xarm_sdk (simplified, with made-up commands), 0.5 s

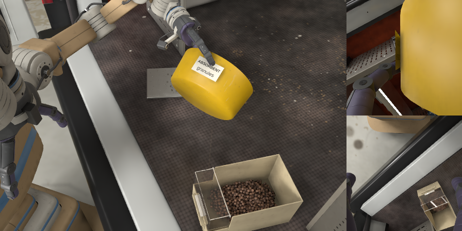R 280 50 424, 0 0 -100, 0 100 0, 126, tips 0 -74 146, 0 74 147. L 482 445 358, 74 -65 -18, 14 41 -90, 0, tips 0 7 144, 0 -5 146. Camera 597 -159 888, -21 60 -77, 94 33 -1
right.set_servo_cartesian([280.0, 49.5, 424.0, -179.9, -0.3, -180.0])
right.set_gripper_position(850)
right.move_thumb(0.0, -74.4, 146.1)
right.move_index(0.0, 73.6, 146.7)
left.set_servo_cartesian([482.4, 445.3, 357.8, -101.2, 23.3, -135.8])
left.set_gripper_position(0)
left.move_thumb(0.0, 7.1, 144.1)
left.move_index(0.0, -5.2, 145.7)

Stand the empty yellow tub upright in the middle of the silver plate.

right.set_servo_cartesian([279.4, 49.6, 424.3, -180.0, -0.1, -180.0])
left.set_servo_cartesian([408.1, 506.6, 322.9, -123.0, 49.1, -143.2])
left.set_gripper_position(4)
left.move_thumb(0.0, -19.0, 128.0)
left.move_index(0.0, 33.0, 116.4)
